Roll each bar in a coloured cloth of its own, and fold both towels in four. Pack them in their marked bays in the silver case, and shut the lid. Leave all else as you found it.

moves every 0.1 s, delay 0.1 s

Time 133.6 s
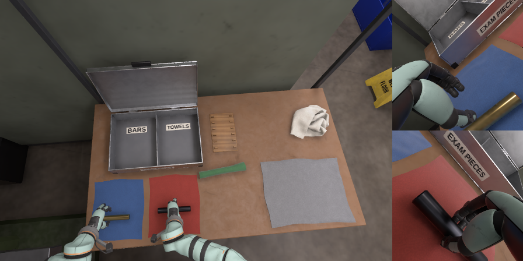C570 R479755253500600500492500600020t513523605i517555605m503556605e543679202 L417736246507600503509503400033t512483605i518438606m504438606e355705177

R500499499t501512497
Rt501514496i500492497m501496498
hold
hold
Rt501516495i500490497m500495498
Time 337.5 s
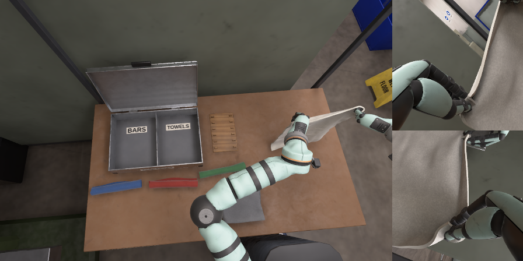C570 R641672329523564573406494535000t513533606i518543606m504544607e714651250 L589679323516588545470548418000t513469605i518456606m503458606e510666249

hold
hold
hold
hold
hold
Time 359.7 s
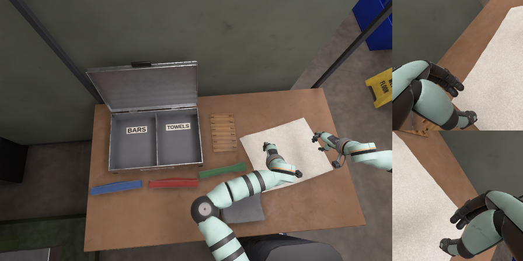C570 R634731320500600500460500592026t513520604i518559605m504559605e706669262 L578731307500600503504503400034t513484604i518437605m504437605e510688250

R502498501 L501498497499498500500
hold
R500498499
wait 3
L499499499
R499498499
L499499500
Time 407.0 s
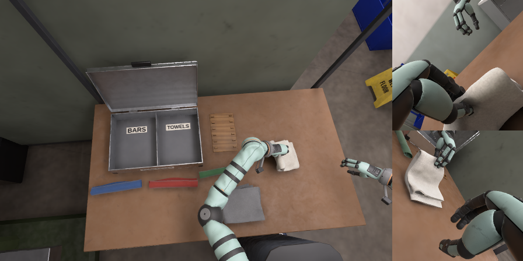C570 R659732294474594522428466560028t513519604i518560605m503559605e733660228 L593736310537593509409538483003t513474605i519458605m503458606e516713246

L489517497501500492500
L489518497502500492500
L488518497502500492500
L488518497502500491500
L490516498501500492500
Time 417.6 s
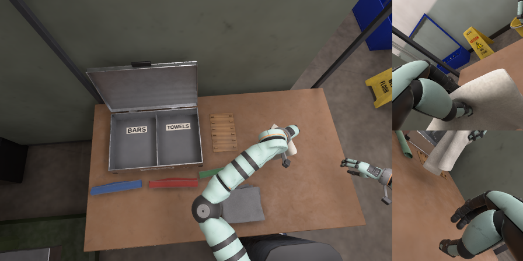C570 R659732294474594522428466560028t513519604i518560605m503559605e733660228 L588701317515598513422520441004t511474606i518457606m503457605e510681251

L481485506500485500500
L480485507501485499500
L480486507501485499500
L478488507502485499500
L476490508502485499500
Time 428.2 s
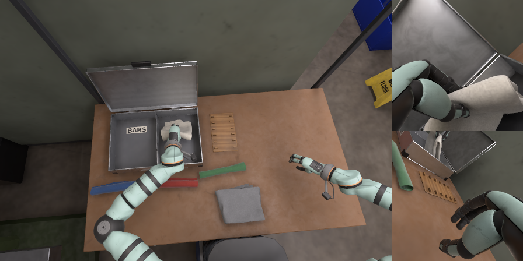C570 R606732298474594522429466562028t513519604i518560605m503559605e679660231 L482728330497592539508540409004t506473605i518459605m503455606e435692237

L502512480497500500500
L501514481497500500500
L501515483497500500500
L501517485497500500500
L501518488496500500500
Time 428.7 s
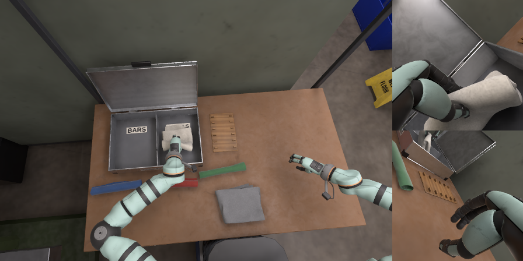C570 R606732298474594522429466562028t513519604i518560605m503559605e679660231 L482736320497594535508535407004t506473605i518459605m503455606e432694232

L501517491496500499500e501503500
L501516495497500499500
L500514498497500500500
L500511499
L500509499498500500500
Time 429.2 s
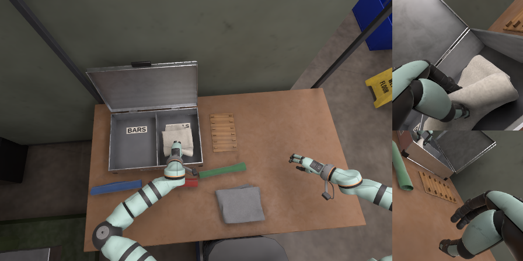C570 R606732298474594522429466562028t513519604i518560605m503559605e679660231 L483746317497596529508529405004t506473605i518459605m503455606e432697231

L499506499
L499503499
hold
hold
hold
L500496501
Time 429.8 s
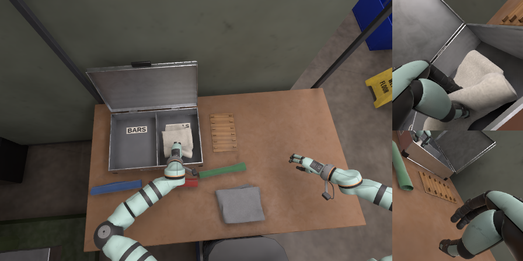C570 R606732298474594522429466562028t513519604i518560605m503559605e679660231 L483749317497596528508528404004t506473605i518459605m503455606e433699231

L500493502499500500500
L500488503498500500500
L499483504498500500500
L499480506497500499500
L499477507497500499500
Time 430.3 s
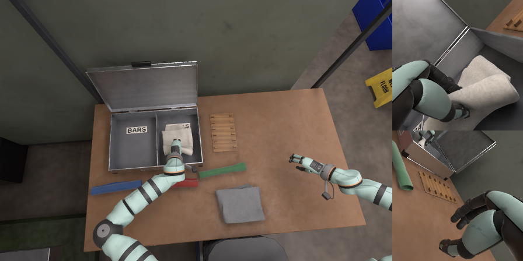C570 R606732298474594522429466562028t513519604i518560605m503559605e679660231 L482744319497597526508526404004t506473605i518459605m503455606e433696233

L499476508497500500500
L499476510496500500500
L499478512496499500500
L499479514495499500500
L498480515495500500500
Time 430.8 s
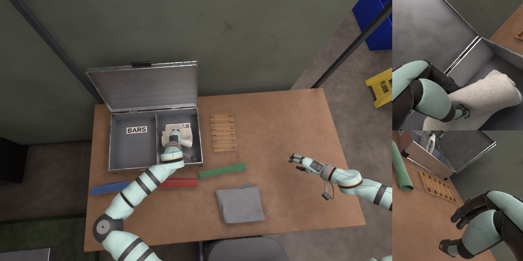C570 R606732298474594522429466562028t513519604i518560605m503559605e679660231 L482733325498598519509519402004t506474605i518459605m503455606e435689237

L499480516495500499500
L498480516495500499500
L498481515495500500500
L498481515495500500500
L499481516496500500500
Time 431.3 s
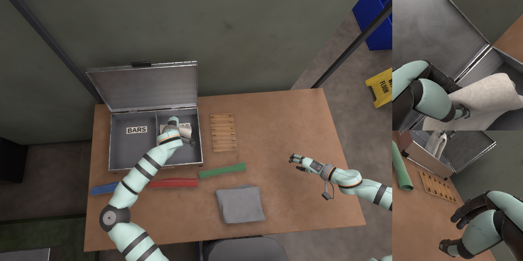C570 R606732298474594522429466562028t513519604i518560605m503559605e679660231 L481723334499600509509509401004t506474605i518459605m503455606e441684245

L499482517496500500500
L498484518495500500500
L498485519495500500500
L498485519496500500500
L498487517496500500500
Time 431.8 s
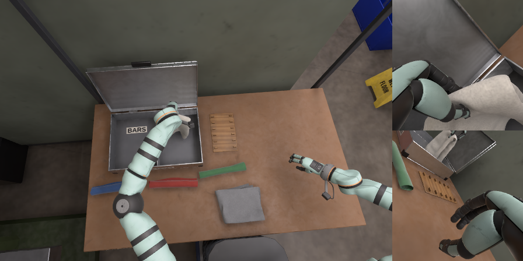C570 R606732298474594522429466562028t513519604i518560605m503559605e679660231 L480713345500600498509498400004t506474605i518460605m503456605e451680254

L498489514497499500500
L499492509498499500500
L499495504499500500500
L500496501
hold
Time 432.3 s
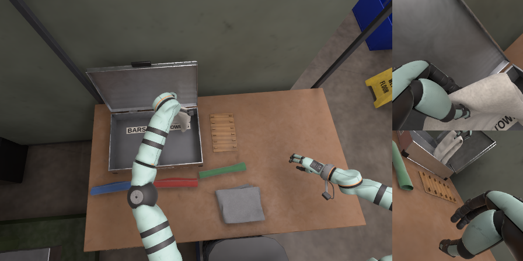C570 R606732298474594522429466562028t513519604i518560605m503559605e679660231 L480709351501600493509493401004t506474605i518460605m503456605e462677260

hold
L499499498
hold
hold
hold
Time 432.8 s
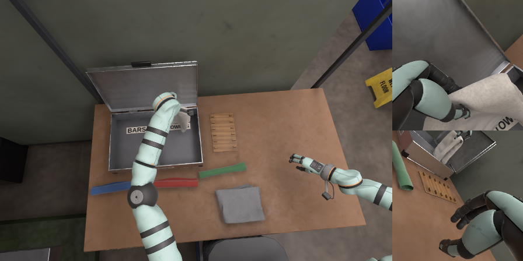C570 R606732298474594522429466562028t513519604i518560605m503559605e679660231 L480709351501600493509493401004t506474605i518460605m503456605e462677260

hold
hold
hold
L499498498
hold
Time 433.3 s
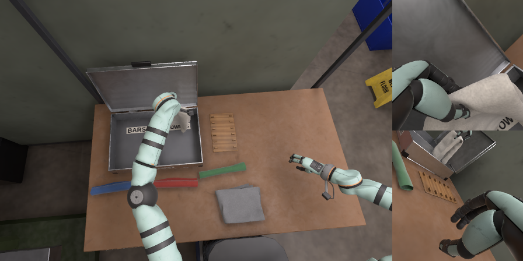C570 R606732298474594522429466562028t513519604i518560605m503559605e679660231 L480709351501600493509493401004t506474605i518460605m503456605e462677260

hold
L500498498
hold
hold
hold
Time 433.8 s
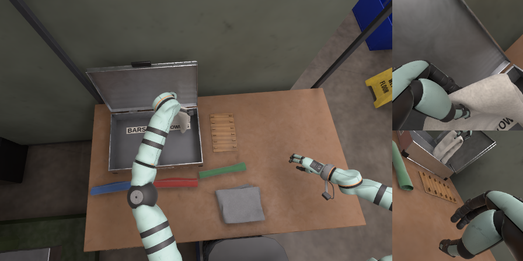C570 R606732298474594522429466562028t513519604i518560605m503559605e679660231 L480709351501600493509493401004t506474605i518460605m503456605e462676260

hold
hold
hold
L500499498500498500500
L501500498500496500500
L502501499500494500500
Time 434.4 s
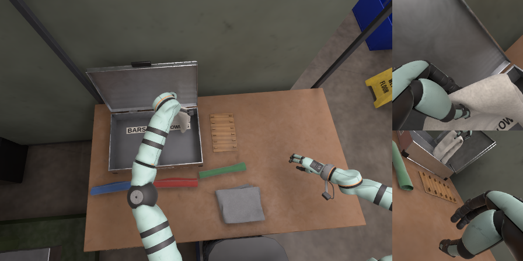C570 R606732298474594522429466562028t513519604i518560605m503559605e679660231 L480709351501600493510493401004t506474605i518460605m503456605e462676260

L504502499501491500500
L505504499501488501500
L506505500501486501500
L506505500501486500500e511497505
L505505499501486500500
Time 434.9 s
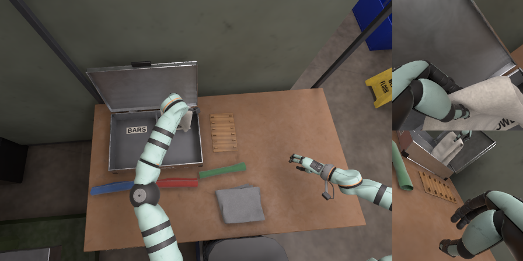C570 R606732298474594522429466562028t513519604i518560605m503559605e679660231 L482712352501600495529495404004t506474605i518460605m503456605e464677261

L504506498501488501500
L502508496501491501500
L498509494500494500500
L495509493500496500500
L493507491500498500500
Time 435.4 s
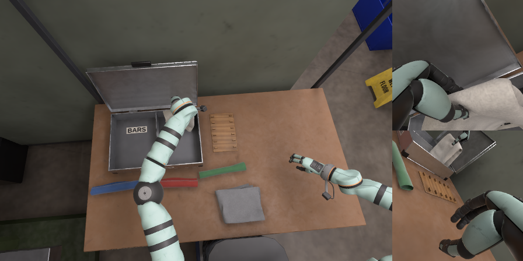C570 R606732298474594522429466562028t513519604i518560605m503559605e679660231 L484717351501600497547497412003t505474605i518460605m503456605e466677262

L492504489
L491502487
L491501487
L491500487
L491500487
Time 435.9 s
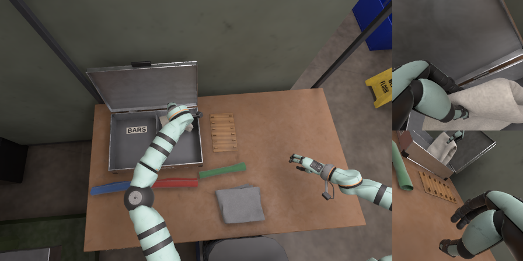C570 R606732298474594522429466562028t513519604i518560605m503559605e679660231 L480720346501600497549497413003t505474605i518460605m503456605e458678258

L492501486
L494501486
L497501486500502500500
L499501485501503500500
L500501484501503500500
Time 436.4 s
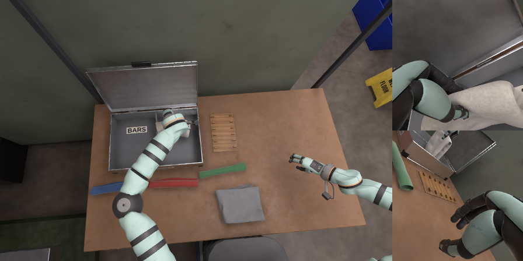C570 R606732298474594522429466562028t513519604i518560605m503559605e679660231 L476721339501600498548498412003t505474605i518460605m503456605e450679253

L501501485
L501501486500502500500
L501501488501502501500
L501500492
L500499495500501500500
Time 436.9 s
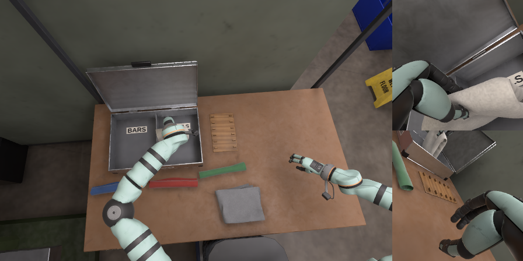C570 R606732298474594522429466562028t513519604i518560605m503559605e679660231 L477723332500600500544500410003t505474605i518460605m503455606e444679248

hold
hold
hold
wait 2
L500499497500501500500
L501501495501501500500
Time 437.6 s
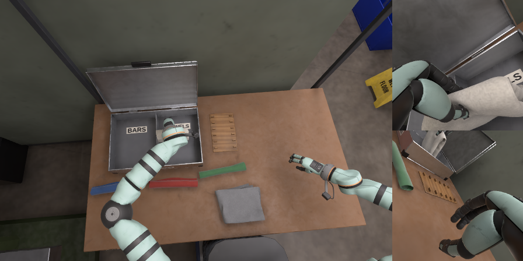C570 R606732298474594522429466562028t513519604i518560605m503559605e679660231 L477723331500600500542500409003t505474605i518460605m503455606e444679247

L501502492503502501500
L502503488504504501500
L504505485504505502500
L504506484505506502500
L504506484506506502500
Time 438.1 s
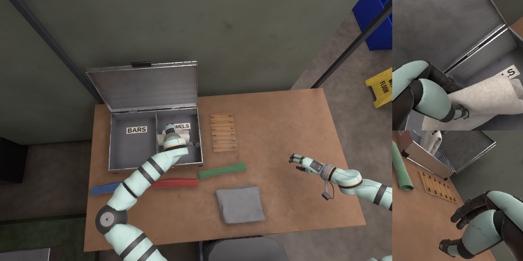C570 R606732298474594522429466562028t513519604i518560605m503559605e679660231 L479726326497600507536507407003t505474605i518460605m503455606e440680244

L504507484505506502500
L504508484505506501500
L504508484506506501500
L504508484507506502500
L504509485508506502500
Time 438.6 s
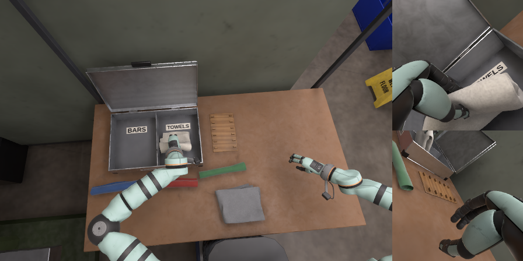C570 R606732298474594522429466562028t513519604i518560605m503559605e679660231 L481731318495598519525520405004t506474605i518460605m503455606e434683237

L503510485508506501500
L504510485508505501500e493506489
L503510487508505502500
L503510490507506501500
L502509495504504500500
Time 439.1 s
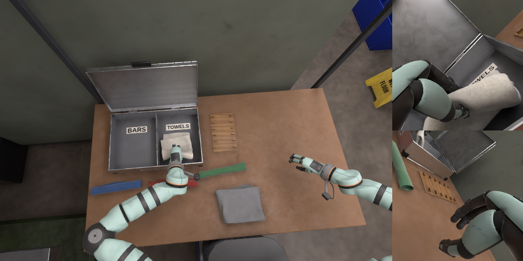C570 R606732298474594522429466562028t513519604i518560605m503559605e679660231 L483737311495594534513535407004t506473605i518459605m503455606e430687230

L500508501501502500500
L500508505499502500500
L499508506499502500500
L499508506499502500500
L499507507499501500500
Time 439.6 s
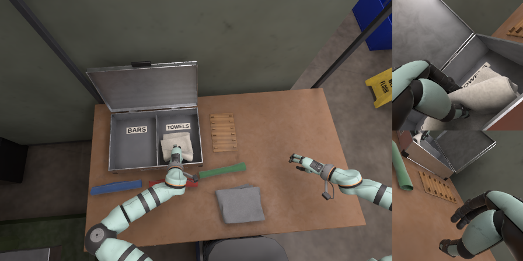C570 R606732298474594522429466562028t513519604i518560605m503559605e679660231 L483742313497594535509535407004t506473605i518459605m503454606e430690229

L499506508499500500500
L500507508
L499507507499500500500
L499506507
L499505507
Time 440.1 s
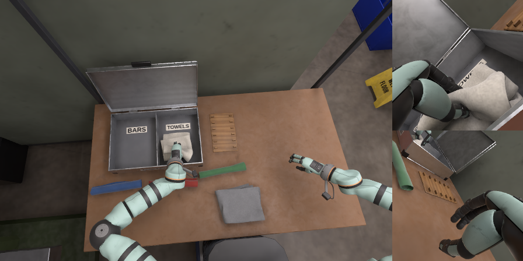C570 R606732298474594522429466562028t513519604i518560605m503559605e679660231 L483747317497594533509533406004t506473605i518459605m503455606e432693232

L499505506
L499503504
L500502502
hold
hold
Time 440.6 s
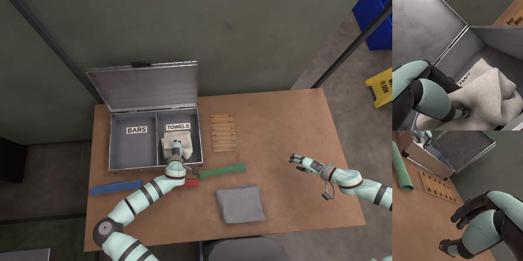C570 R606732298474594522429466562028t513519604i518560605m503559605e679660231 L482749320497594533509533406004t506473605i518459605m503454606e434694234

hold
L499498500
L499495500499500500500
L499490501498500499500
L499485502498500499500
L500480502497500500500e501484505
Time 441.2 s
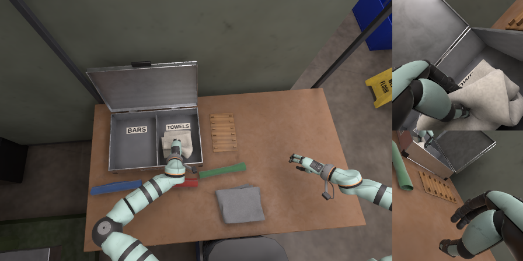C570 R606732298474594522429466562028t513519604i518560605m503559605e679660231 L482746321497595531509531405004t506473605i518459605m503455606e433693234

L500478502496500500500e501482505
L500477503497500500500e502483505
L500477504497500500500e503486505
L500478507496500499500
L499480509496500499500
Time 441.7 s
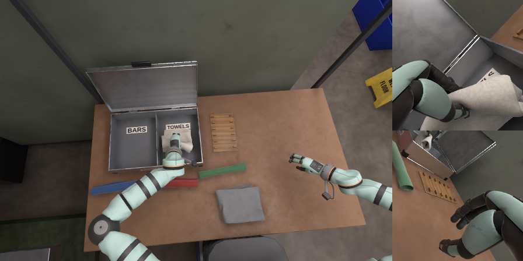C570 R606732298474594522429466562028t513519604i518560605m503559605e679660231 L482735323497597524509525404004t506473605i518459605m503455606e434684236

L499481511496500500500
L500482513495499500500
L500482514495499500500
L500481514496499499500
L499481513496499499500
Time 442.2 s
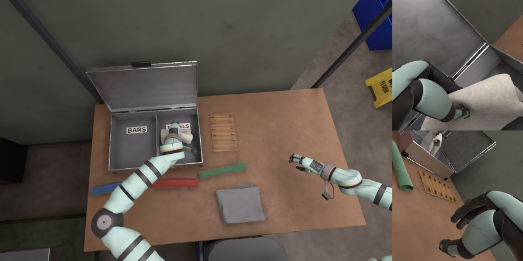C570 R606732298474594522429466562028t513519604i518560605m503559605e679660231 L482725330498599516510516402004t506473605i518460605m503455606e438679241

L499482513496499500500
L500483514496499500500
L500484515496499500500
L500486516497499500500
L500489517497498500500
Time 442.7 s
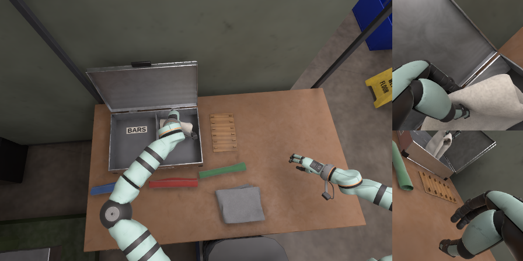C570 R606732298474594522429466562028t513519604i518560605m503559605e679660231 L482717339499600507513508401004t506474605i518460605m503455606e444675248

L501491518498498500500
L501493519498498500500
L501494520498497500500
L500495520498497500500
L500495517499498500500
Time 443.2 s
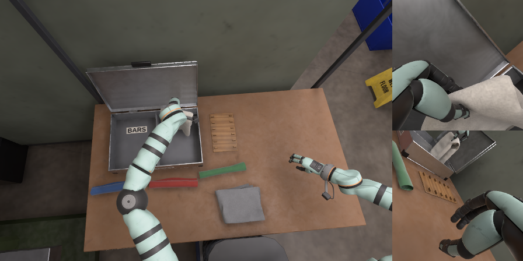C570 R606732298474594522429466562028t513519604i518560605m503559605e679660231 L482713350500600502517502401004t506474605i518460605m503455606e455674256

L501496514499498500500
L500496509
L500497505500499500500
hold
hold
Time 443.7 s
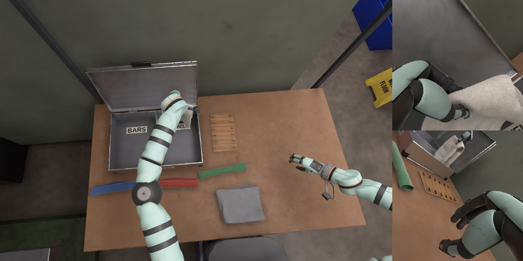C570 R606732298474594522429466562028t513519604i518560605m503559605e679660231 L483712356500600500519500402003t506474605i518460605m503455606e466674262

L499498498
hold
hold
hold
hold
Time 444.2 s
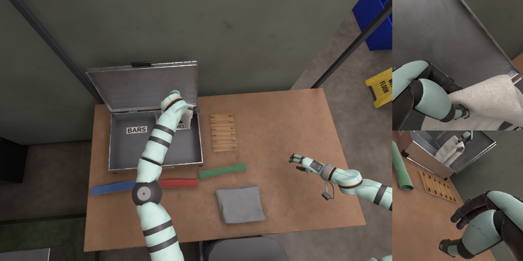C570 R606732298474594522429466562028t513519604i518560605m503559605e679660231 L483712357500600500519500402003t506474605i518460605m503455606e466674262

hold
hold
hold
hold
hold
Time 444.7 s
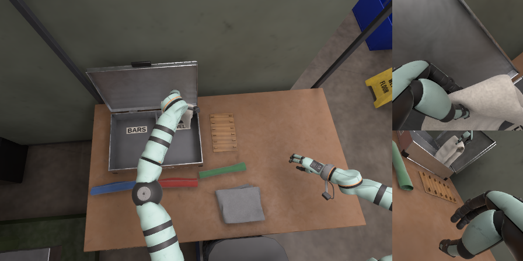C570 R606732298474594522429466562028t513519604i518560605m503559605e679660231 L483712357500600500519500402003t506474605i518460605m503455606e466674262

hold
hold
hold
hold
hold
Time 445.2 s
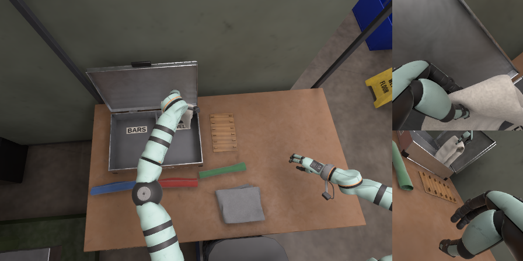C570 R606732298474594522429466562028t513519604i518560605m503559605e679660231 L483712357500600500519500402003t506474605i518460605m503455606e466674262

L500499499500499500500
L500499501501497501500
L500500504503494501500
L500502506505491501500
L499505505505490501500
L498507503503491501500
